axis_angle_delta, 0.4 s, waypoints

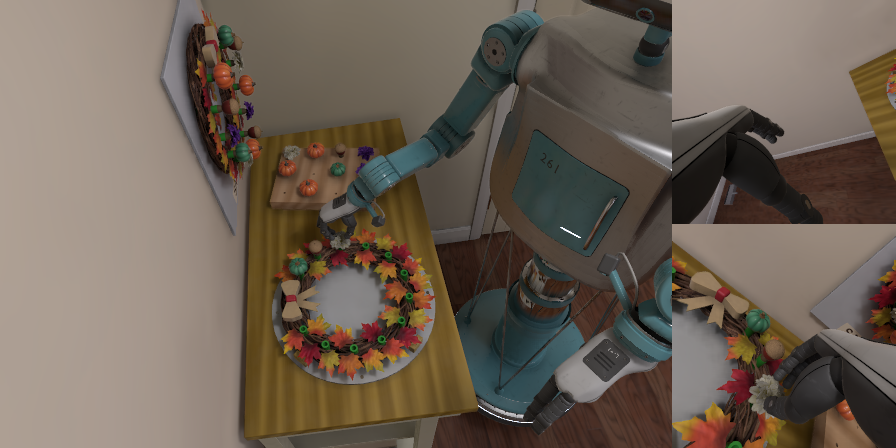R 431 -337 102, 0 0 -100, 77 -63 0, 22, tips 15 28 124, 21 65 125, 4 65 125. L 421 250 357, 0 0 -100, -100 0 0, 96, tips 15 12 123, 21 -106 124, 4 -106 125. Base. Camera 743 291 1046, -27 -55 -79, -83 55 -10

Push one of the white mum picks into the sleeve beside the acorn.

right position: -0.2 0.0 -1.1; gripper: 2.0; thumb: 0.0 0.2 0.0; index: 0.0 -0.1 0.0; middle: 0.0 -0.1 0.0
base: 0.0 0.0 0.0
